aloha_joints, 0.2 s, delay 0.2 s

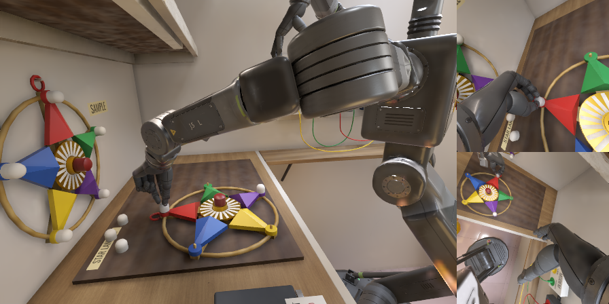R joints 125 -10 -70 76 -72 104 -119, 270 155 1271, -33 -24 -91, 78 48 -40, 96, tips 15 -12 123, 21 106 124, 4 106 125, -13 107 122, -28 104 102. L joints 66 99 -84 89 107 -35 -20, 372 604 924, 0 0 -100, -100 4 0, 5, tips 15 -37 124, 24 -56 125, 6 -57 125, -10 -40 66, -21 -39 60. Torso joints 321. Base. Camera -117 823 1211, 69 -65 -31, -69 -72 -4
[1.150, 1.729, -1.463, 1.561, 1.867, -0.616, -0.354, 0.05, 0.015, -0.037, 0.124, 0.024, -0.056, 0.125, 0.006, -0.057, 0.125, -0.010, -0.040, 0.066, -0.021, -0.039, 0.060, 2.184, -0.169, -1.222, 1.327, -1.258, 1.815, -2.083, 1.00, 0.015, -0.012, 0.123, 0.021, 0.106, 0.124, 0.004, 0.106, 0.125, -0.013, 0.107, 0.122, -0.028, 0.104, 0.102, 0.321, 0.000, 0.000, 0.000]

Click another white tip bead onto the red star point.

[1.136, 1.717, -1.482, 1.554, 1.867, -0.578, -0.359, 0.05, 0.015, -0.036, 0.125, 0.024, -0.056, 0.125, 0.006, -0.057, 0.125, -0.010, -0.041, 0.066, -0.021, -0.039, 0.060, 2.184, -0.172, -1.223, 1.322, -1.258, 1.815, -2.085, 1.00, 0.015, -0.012, 0.123, 0.021, 0.106, 0.124, 0.004, 0.106, 0.125, -0.013, 0.107, 0.122, -0.028, 0.104, 0.102, 0.321, 0.000, 0.000, 0.000]
